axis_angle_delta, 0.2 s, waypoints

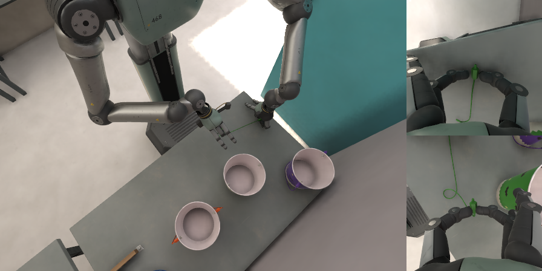R 417 -7 128, 41 27 -87, 90 -27 34, 4, tips 0 -12 129, 23 78 145, 0 10 131, -23 78 145. L 458 216 1, -5 1 -100, 97 -24 -5, 16, tips 0 18 129, 23 -101 131, 0 -16 131, -23 -100 132. Base. Camera 648 -282 1029, -27 21 -94, 62 78 -1

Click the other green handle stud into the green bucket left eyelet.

right position: 0.0 0.0 0.0; rotation: -1.00 0.04 -0.01 0.1; gripper: 0.0; thumb: 0.0 2.2 -1.8; index: 0.0 0.1 0.0; middle: 0.0 -3.3 -3.3; ring: 0.0 0.0 0.0
left position: 0.0 0.0 0.0; gripper: 0.7; thumb: 0.0 -0.4 0.0; index: 0.0 -0.3 -0.3; middle: 0.0 0.4 0.0; ring: 0.0 -0.2 -0.2
base: 0.0 0.0 0.0
